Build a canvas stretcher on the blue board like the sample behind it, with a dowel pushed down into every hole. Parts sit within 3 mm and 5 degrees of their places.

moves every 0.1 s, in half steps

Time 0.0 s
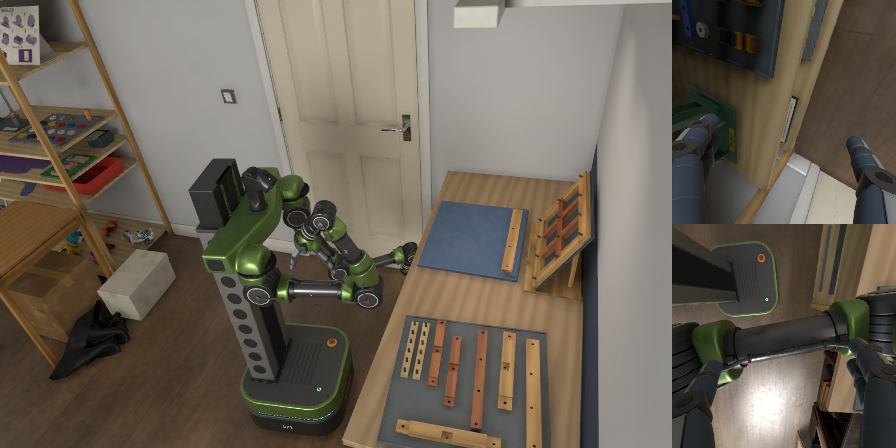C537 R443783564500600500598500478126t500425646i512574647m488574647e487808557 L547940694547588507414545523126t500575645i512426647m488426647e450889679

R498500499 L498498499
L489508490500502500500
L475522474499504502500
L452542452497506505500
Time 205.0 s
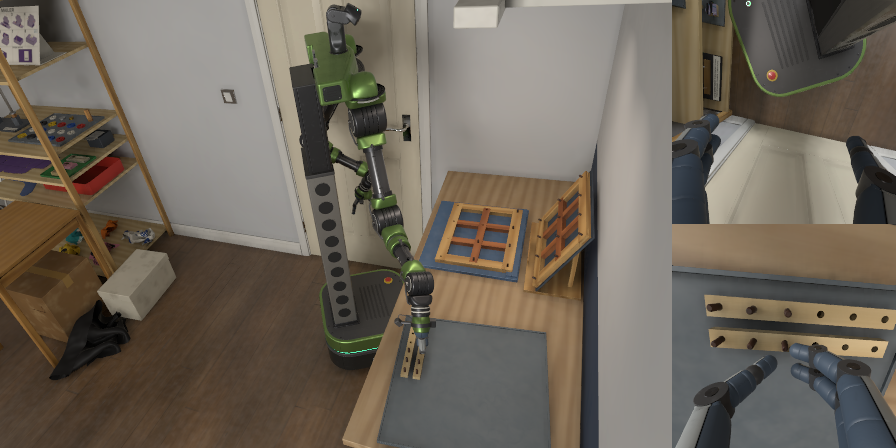C537 R528840518501600501511499599013t500484646i512514647m488514646e510782620 L489880769507600498404507526126t500575645i512426647m488426647e434774786

hold
hold
hold
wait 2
R501498503
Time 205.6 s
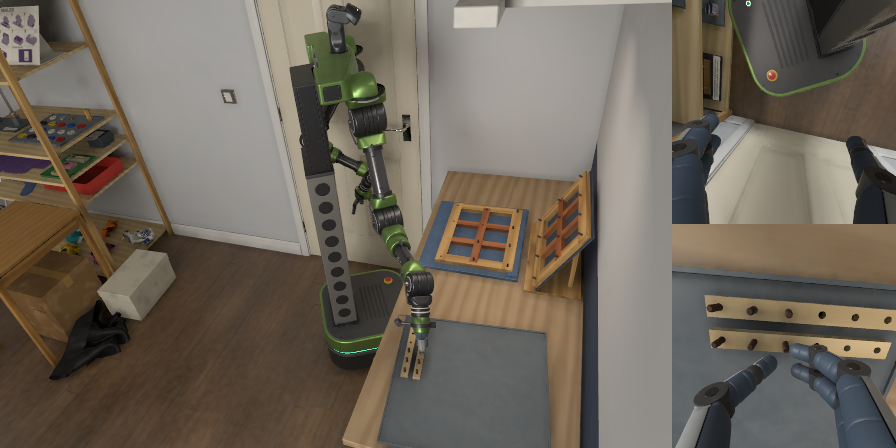C537 R528840518501600500511500599013t500484646i512514647m488514646e510782620 L489880769507600498404507526126t500575645i512426647m488426647e434774786

hold
hold
R500506504499500502500
R499516506
R499522506
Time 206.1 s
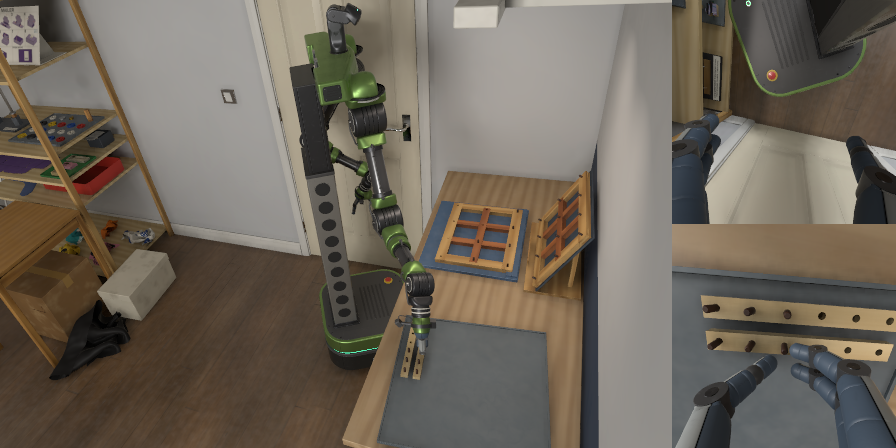C537 R528842518500600500511500599013t500484646i512514647m488514646e510782620 L489880769507600498404507526126t500575645i512426647m488426647e434774786

R500520504
R501514503
hold
hold
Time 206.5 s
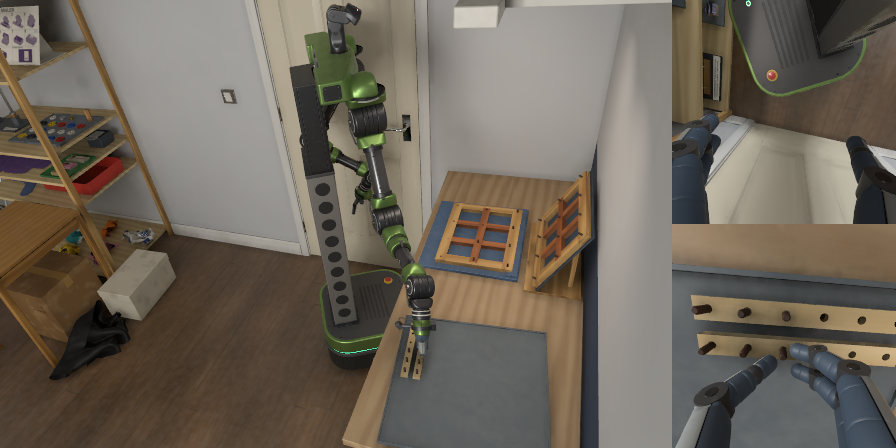C537 R528844518500600500511500599013t500484646i512514647m488514646e510782620 L489880769507600498404507526126t500575645i512426647m488426647e434774786

R499498502
hold
Rt500505500i500496500m500497500
Rt500506500i500495500m500496500
Rt500506500i500495500m500496500
Rt500506500i500495500m500496500
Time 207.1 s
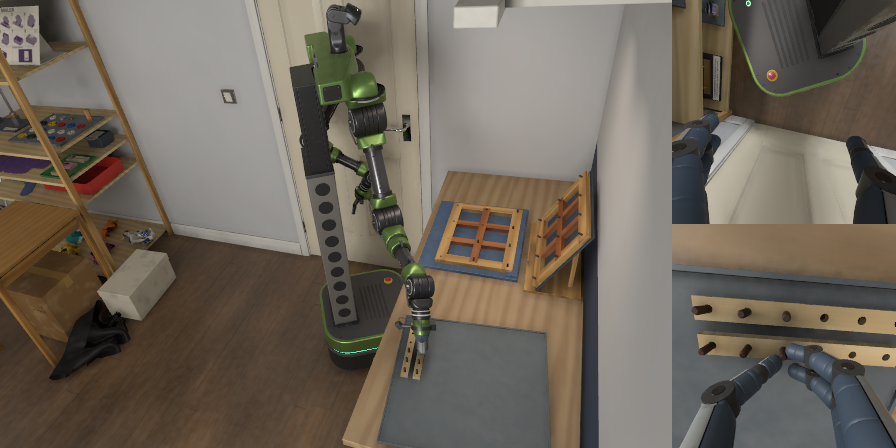C537 R528844518500600500511500599003t500490646i512510647m488510646e510782621 L489880769507600498404507526126t500575645i512426647m488426647e434774786

Rt500505500i500495500m500496500
Rt500500499i500500499m500495500
Rt500502499i500498499m500498500
Rt500506498i500495498m500499499
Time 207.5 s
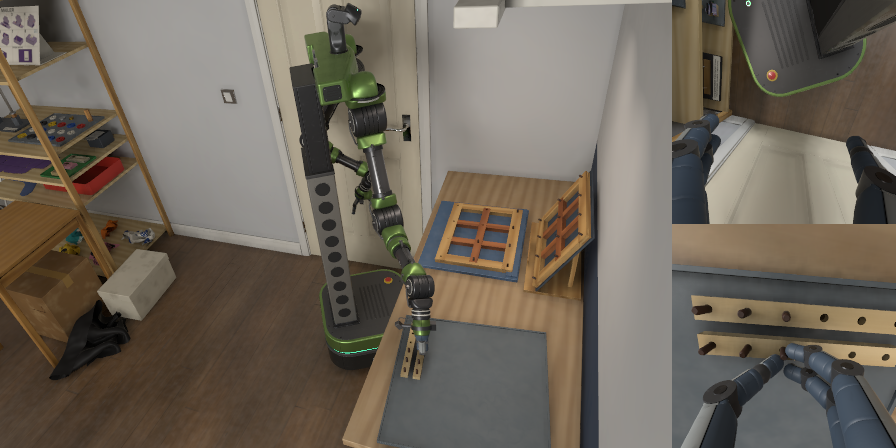C537 R528844518500600500511500599000t500491646i512510647m488506646e510782621 L489880769507600498404507526126t500575645i512426647m488426647e434774786

Rt500509497i500492498m500498498
Rt500509496i500491497m500497498
R499496502t500507497i500490496
R499484502
